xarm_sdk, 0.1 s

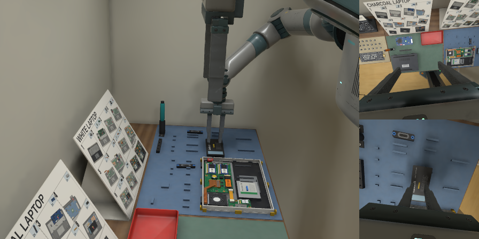R 396 -533 48, 0 0 -100, -100 2 0, 34. L 486 192 513, 0 0 -100, 0 -100 0, 128. Base. Camera 550 908 736, -1 -92 -39, -100 -1 3
right.set_servo_cartesian([396.3, -533.1, 48.0, -179.8, 0.1, -91.2])
right.set_gripper_position(226)
left.set_servo_cartesian([485.9, 192.3, 513.0, -180.0, 0.1, 0.1])
left.set_gripper_position(850)
base.move(0.0, 0.0, 0.0)

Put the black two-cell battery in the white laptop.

right.set_servo_cartesian([396.5, -531.3, 38.0, -180.3, -0.1, -91.2])
right.set_gripper_position(133)
left.set_servo_cartesian([485.9, 192.1, 513.0, -180.0, 0.1, 0.1])
base.move(0.0, 0.2, 0.0)
